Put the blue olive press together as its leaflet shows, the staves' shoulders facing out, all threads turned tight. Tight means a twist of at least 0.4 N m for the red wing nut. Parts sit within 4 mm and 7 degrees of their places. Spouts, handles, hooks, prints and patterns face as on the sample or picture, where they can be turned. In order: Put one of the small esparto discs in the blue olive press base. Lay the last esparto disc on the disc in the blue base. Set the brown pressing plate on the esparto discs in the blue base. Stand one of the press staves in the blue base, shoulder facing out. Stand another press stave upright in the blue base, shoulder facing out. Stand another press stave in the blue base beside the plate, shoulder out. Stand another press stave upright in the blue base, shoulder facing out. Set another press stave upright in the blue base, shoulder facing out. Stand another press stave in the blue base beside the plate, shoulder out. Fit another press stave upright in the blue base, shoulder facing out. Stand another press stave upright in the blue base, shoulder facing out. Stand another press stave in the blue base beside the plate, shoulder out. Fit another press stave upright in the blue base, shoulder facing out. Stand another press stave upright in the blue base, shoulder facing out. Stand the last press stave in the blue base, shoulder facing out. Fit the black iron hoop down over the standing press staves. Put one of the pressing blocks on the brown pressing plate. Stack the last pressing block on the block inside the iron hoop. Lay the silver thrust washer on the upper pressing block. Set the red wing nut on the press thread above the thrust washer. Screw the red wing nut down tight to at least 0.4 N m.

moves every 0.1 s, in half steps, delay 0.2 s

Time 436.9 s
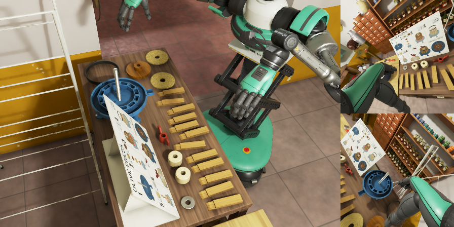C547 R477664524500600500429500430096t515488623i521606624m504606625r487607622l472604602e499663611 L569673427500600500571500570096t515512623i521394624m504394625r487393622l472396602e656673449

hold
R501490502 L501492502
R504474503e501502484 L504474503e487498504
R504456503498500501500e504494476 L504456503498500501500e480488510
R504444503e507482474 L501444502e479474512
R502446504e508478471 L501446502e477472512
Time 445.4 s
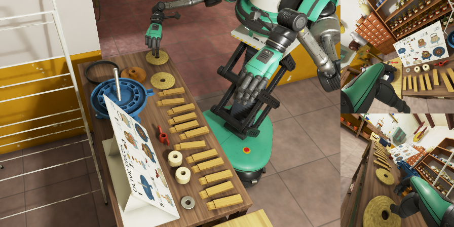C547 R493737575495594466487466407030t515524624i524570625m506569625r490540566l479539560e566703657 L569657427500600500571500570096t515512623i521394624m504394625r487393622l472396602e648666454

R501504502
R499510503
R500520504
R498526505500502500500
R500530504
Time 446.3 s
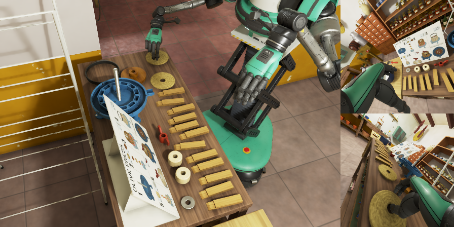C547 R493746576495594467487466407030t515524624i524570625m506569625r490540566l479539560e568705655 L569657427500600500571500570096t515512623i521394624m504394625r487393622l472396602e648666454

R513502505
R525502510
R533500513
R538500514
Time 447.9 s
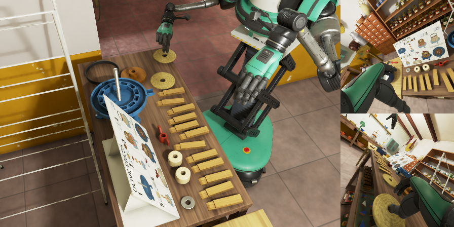C547 R507740586491582444488443419030t515525624i524570625m506569625r490540566l479539560e591706653 L569657427500600500571500570096t515512623i521394624m504394625r487393622l472396602e648666454

R531508549450500507500
R529516546454500507500
R524524539458498505500
R518538527466498503500
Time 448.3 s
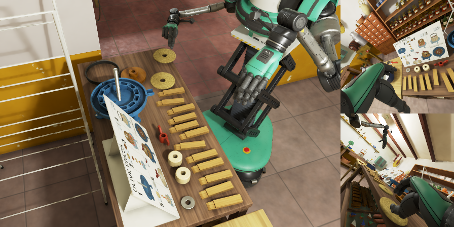C547 R514740595487557419492418443030t515525624i524570625m506569625r490540566l479539560e597708648 L569657427500600500571500570096t515512623i521394624m504394625r487393622l472396602e648666454

R510544515474498502500
R496542502483498502500
R487532491
R480520483498500501500
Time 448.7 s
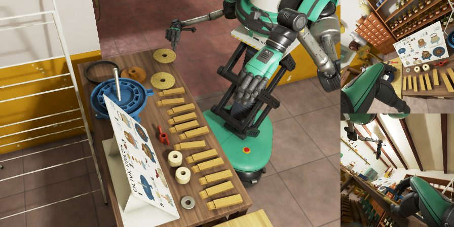C547 R516747598487539409494408461030t515525624i524570625m506569625r490540566l479539560e592714642 L569657427500600500571500570096t515512623i521394624m504394625r487393622l472396602e648666454

R478508482500500500500
R482502487
R488500490t500502500i500497500m500497500
Rt500504500i500495500m500495500
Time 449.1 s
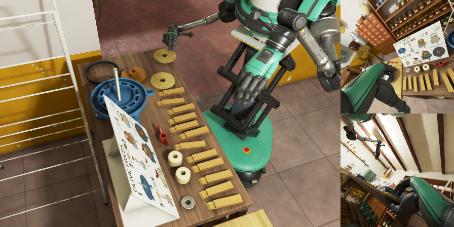C547 R512750595487538408495407462030t515525624i524570625m506569625r490540566l479539560e588716640 L569657427500600500571500570096t515512623i521394624m504394625r487393622l472396602e648666454

Rt500504500i500495500m500495500
Rt500504500i500495500m500495500
R500498500t500504500i500495500m500495500
Rt500504500i500495500m500495500
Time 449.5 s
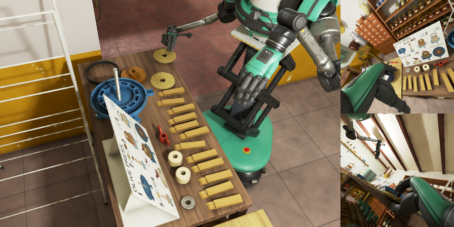C547 R512750594487538409495408462020t515529624i524564625m506564625r490540566l479539560e587716640 L569657427500600500571500570096t515512623i521394624m504394625r487393622l472396602e648666454

Rt500504500i500495500m500495500
Rt500504500i500494500m500495500
Rt500504500i500494500m500499500
Rt500501500i500498499m500498499
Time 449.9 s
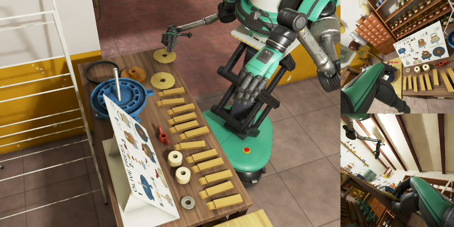C547 R511750594487538409495408462011t515533624i524559626m507559626r490540566l479539560e587716640 L569657427500600500571500570096t515512623i521394624m504394625r487393622l472396602e648666454

Rt500506498i499497498m500496498r500500499l500500499
Rt501512496i498494497m499493497r500500497l500500497
Rt501514495i498492497m499492496
Rr500500497l501500497
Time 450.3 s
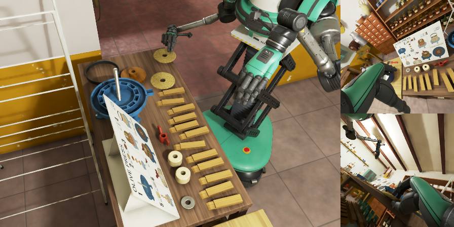C547 R512750594487538409495408462009t515534624i524558625m507558626r490540565l479539558e587716640 L569657427500600500571500570096t515512623i521394624m504394625r487393622l472396602e648666454

Rr500500497l501501497
Rr500500497
Rr500500497l500500498
Rr500500497l500500498
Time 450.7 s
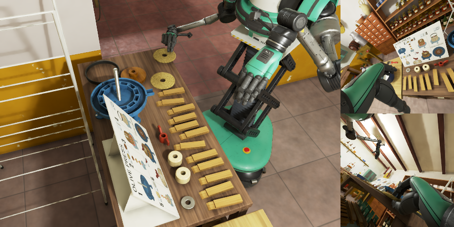C547 R512750594487538408495407462008t515535624i523557625m506558625r490540561l479540555e587716640 L569657427500600500571500570096t515512623i521394624m504394625r487393622l472396602e648666454

R500492500e503494510
R500480500
R499460498m500493497r499501498l500501498
R496442493
R491432478
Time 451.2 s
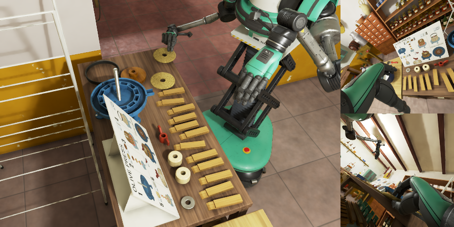C547 R511747594487538409494408462007t515535624i523557625m506557625r491540558l479540553e589715641 L569657427500600500571500570096t515512623i521394624m504394625r487393622l472396602e648666454

R482430460i499492498r500501499l500501499
R472432438e492502497
R464436422498498501500e478508495
R460436415i498492497r500502499
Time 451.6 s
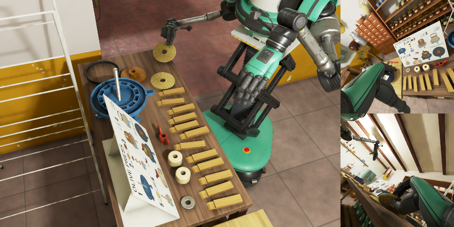C547 R509734588487539409495408462006t515536623i524557626m507556625r490541556l478541551e591714642 L569657427500600500571500570096t515512623i521394624m504394625r487393622l472396602e648666454

R459438413
R457438414
R457438414500500500500e446512486
R459438413500498500500e437510486
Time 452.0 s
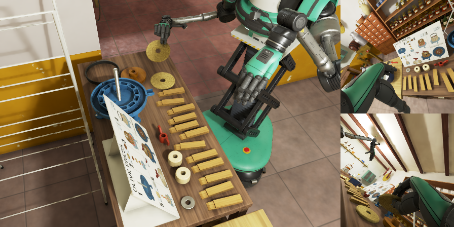C547 R500721571488538408495408462005t515536623i523557626m507556625r490543556l478542550e583717639 L569657427500600500571500570096t515512623i521394624m504394625r487393622l472396602e648666454

R459438413e433510482
R457438414e430508477
R457438414e425504475
R459438413498500501500e420500470
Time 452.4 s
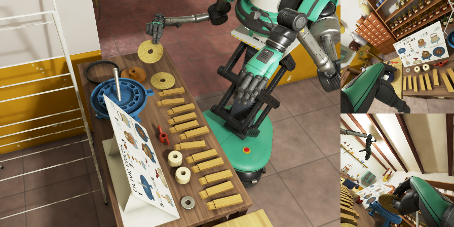C547 R491708553489539408496408462005t515536623i523557626m507556625r490543556l478542550e569719636 L569657427500600500571500570096t515512623i521394624m504394625r487393622l472396602e648666454

R459438413e417496468
R456438412500500500500e414490462
R455438413500500500500e415484455
R457438414e417478450
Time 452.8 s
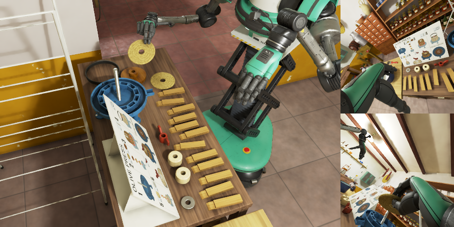C547 R483695534490538408496407462005t515536623i523557626m507556625r490543556l478542550e552718629 L569657427500600500571500570096t515512623i521394624m504394625r487393622l472396602e648666453

R457438414e420474446
R457440414500500500500e421468441
R456440415
R457446418
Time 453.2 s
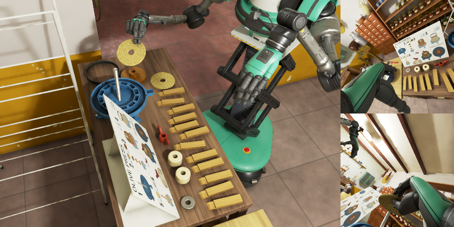C547 R474683516491538408496407462005t515536623i523557626m507556625r490543556l478542550e535713618 L569657427500600500571500570096t515512623i521394624m504394625r487393622l472396602e648666454

R460460424501500502500
R471492441
R480524461
R488548481
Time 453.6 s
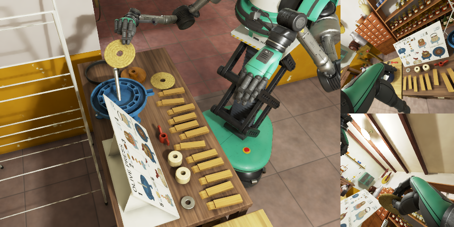C547 R466673500492538408497408462005t515536623i523557626m507556625r490543556l478542550e525706605 L569657427500600500571500570096t515512623i521394624m504394625r487393622l472396602e648666454

R495552494
R500540500
R501522502
R500508500
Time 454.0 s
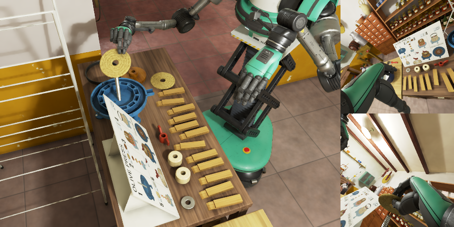C547 R464682496491538408497408462005t515536623i523557626m507556625r490543556l478542550e528709601 L569657427500600500571500570096t515512623i521394624m504394625r487393622l472396602e648666454

R500502500
hold
hold
hold
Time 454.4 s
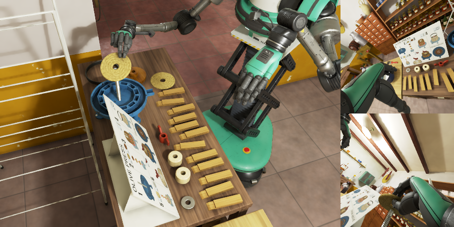C547 R464684496491538408497408462005t515536623i523557626m507556625r490543556l478542550e528709600 L569657427500600500571500570096t515512623i521394624m504394625r487393622l472396602e648666454

hold
hold
Rt501510497m499494498
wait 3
R498500501
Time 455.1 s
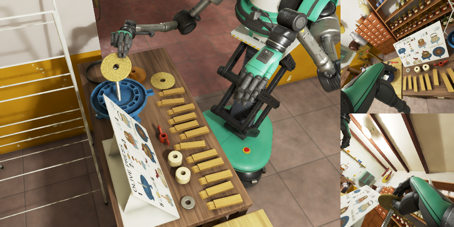C547 R464684496491538408497408462006t515536623i523557626m506556625r490543556l478542550e528709600 L569657427500600500571500570096t515512623i521394624m504394625r487393622l472396602e648666454

R496506502
R496512502
R498516501
R498522501
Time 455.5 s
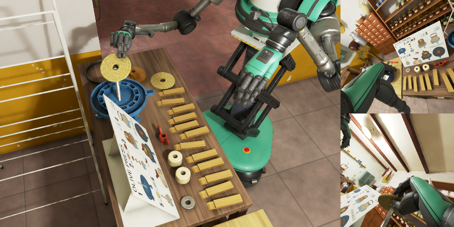C547 R463686496491538408497408462006t515536623i523557626m506556625r490543556l478542550e528709600 L569657427500600500571500570096t515512623i521394624m504394625r487393622l472396602e648666454

R501532502
R503544501e509508500
R500556500502500499500
R498566501
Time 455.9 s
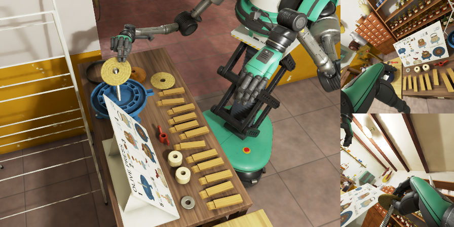C547 R464692496491538408497408462006t515536623i523557626m506556625r490543556l478542550e530711599 L569657427500600500571500570096t515512623i521394624m504394625r487393622l472396602e648666454

R500568500
R501570497503500501500
R501568497
R502564499502500499500
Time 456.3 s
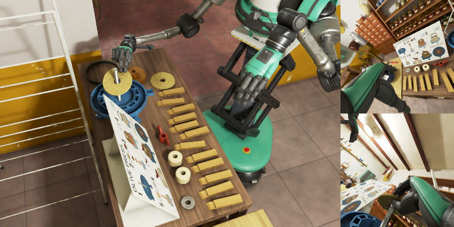C547 R463707496491540409497408460006t515536623i523557626m506556625r490543556l478542550e533713597 L569657427500600500571500570096t515512623i521394624m504394625r487393622l472396602e648666454

R500554500502500499500
R500544500
R500526500
R500514500
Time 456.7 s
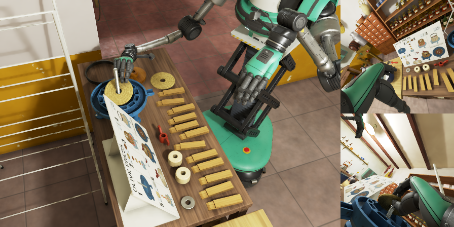C547 R464719496492541409496409459006t515536623i523557626m506556625r490543556l478542550e535713594 L569657427500600500571500570096t515512623i521394624m504394625r487393622l472396602e648666454

hold
Rt500510497i499491496
hold
hold
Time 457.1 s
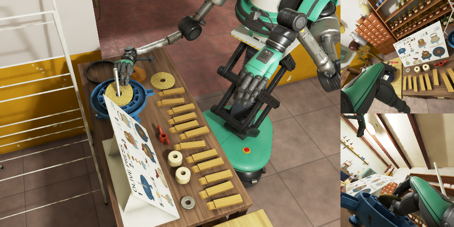C547 R464720496492541409497409459006t515536623i523556626m506556625r490543556l478542550e535713593 L569657427500600500571500570096t515512623i521394624m504394625r487393622l472396602e648666454

hold
Rt500505499i499496499m500498499
Rt501500500i500501500m500499500
Rt500499500m500501500
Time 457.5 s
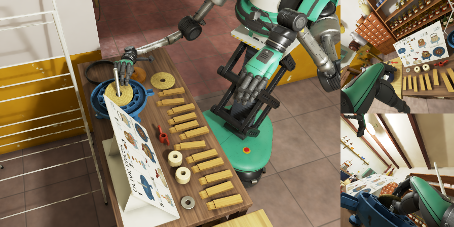C547 R464720496492541409496409459006t515535624i524556625m506556625r490543556l478542550e535713593 L569657427500600500571500570096t515512623i521394624m504394625r487393622l472396602e648666454

Rt500499500i500502500m500502500
Rt500499500i500502500m500503500
Rt500498500i500503500m500504500
Rt500497500
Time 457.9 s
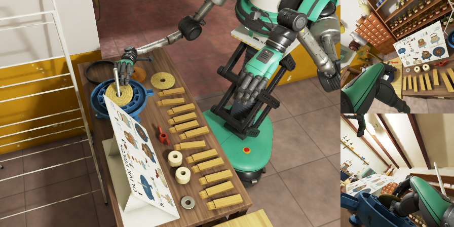C547 R464720496492541409497409459010t515533624i524558625m506558626r490543556l478542550e535713593 L569657427500600500571500570096t515512623i521394624m504394625r487393622l472396602e648666454

Rt499497499
hold
hold
R501498502
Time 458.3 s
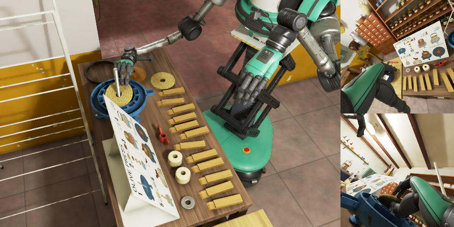C547 R464720496492541409497409459017t515529624i524561625m506560625r490543556l478542550e535713593 L569657427500600500571500570096t515512623i521394624m504394625r487393622l472396602e648666454

R504498504t500501500
R507496510
R509494513t500502500
R512488519
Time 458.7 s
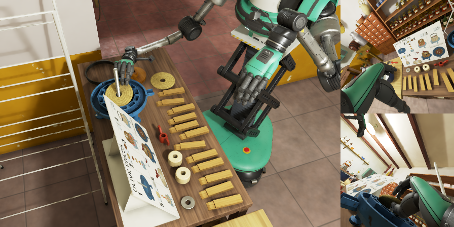C547 R464720497492541409497409459017t514529623i524561625m506561625r490543556l478542550e535714594 L569657427500600500571500570096t515512623i521394624m504394625r487393622l472396602e648666454

R517484525t501502500
R521480530502500499500t501494501i500508500m500509500r500499502l500499501e513512545
R526476534504498500500r500498506l500498505
R532480538510496502500t500495501i500507500r500498505l500498504
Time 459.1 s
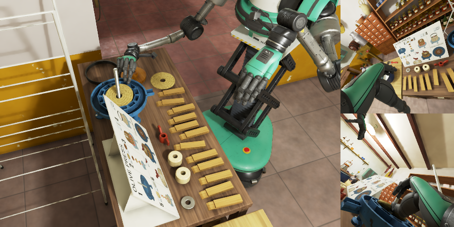C547 R467717502491542410496409458018t515530624i524562625m506562625r490543556l478542551e538716601 L569657427500600500571500570096t515512623i521394624m504394625r487393622l472396602e648666454

R541494542519494502500r500497505l501499506
R553514543530492501500r500498504
R560532544540490500500l501500504
R562544545545488500500r500500502l500500502e484464595
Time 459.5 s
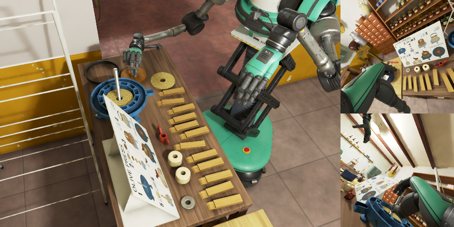C547 R476717510494553416499415447030t515524625i524569625m506569626r490539563l479539557e540717616 L569657427500600500571500570096t515512623i521394624m504394625r487393622l472396602e648666454

R564550544547486499500
R564550544547486499500r500501501
R564550544547488501500r500501501
R561548541545488500500
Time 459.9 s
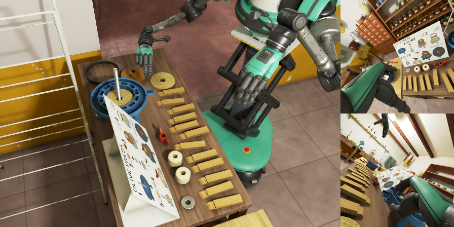C547 R489727520500578437505437422030t515524625i524569625m506569626r490539565l479539559e537708634 L569657427500600500571500570096t515512623i521394624m504394625r487393622l472396602e648666454

R554544538540488500500
R544534530531490500500r500500501
R529522519521494501500
R514512511512498501500
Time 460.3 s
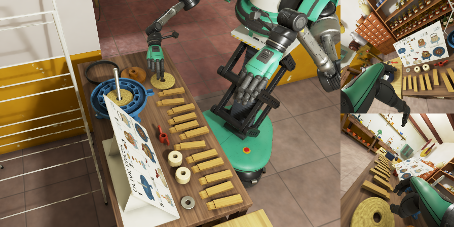C547 R500737529503592462511462408030t515524625i524569625m506569626r490540566l479539559e533699643 L569657427500600500571500570096t515512623i521394624m504394625r487393622l472396602e648666454

R504504504506498499500
hold
R500498500
hold
